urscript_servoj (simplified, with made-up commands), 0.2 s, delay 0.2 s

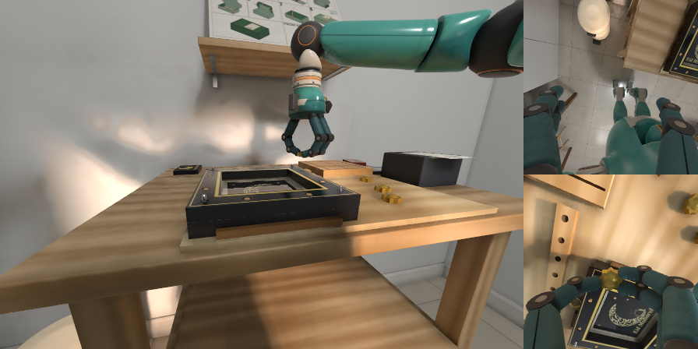R joints 97 76 -52 101 94 -100 -145, 523 -277 873, -1 0 -100, -97 -24 1, 19, tips 0 -20 129, 12 17 131, -12 15 131. L joints 149 83 -76 120 -50 104 -15, 359 192 1070, 0 0 -100, 0 -100 0, 126, tips 0 75 145, 12 -74 147, -12 -74 147. Torso joints 352. Base. Camera 178 -34 925, 91 -36 -22, -37 -93 0
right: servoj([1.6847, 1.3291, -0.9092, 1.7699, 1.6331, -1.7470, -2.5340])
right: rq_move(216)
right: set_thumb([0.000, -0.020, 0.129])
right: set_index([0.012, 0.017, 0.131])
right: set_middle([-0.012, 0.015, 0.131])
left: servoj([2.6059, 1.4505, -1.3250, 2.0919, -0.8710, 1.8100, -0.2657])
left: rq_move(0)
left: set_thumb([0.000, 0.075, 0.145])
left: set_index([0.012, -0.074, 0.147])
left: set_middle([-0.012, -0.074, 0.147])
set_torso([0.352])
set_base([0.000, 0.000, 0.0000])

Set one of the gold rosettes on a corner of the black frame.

right: servoj([1.7069, 1.2420, -0.9133, 1.7185, 1.6008, -1.7634, -2.7204])
right: rq_move(246)
right: set_thumb([0.000, -0.015, 0.127])
right: set_index([0.012, 0.011, 0.128])
right: set_middle([-0.012, 0.011, 0.129])
left: servoj([2.5996, 1.4522, -1.3279, 2.0972, -0.8742, 1.8032, -0.2669])
set_torso([0.354])
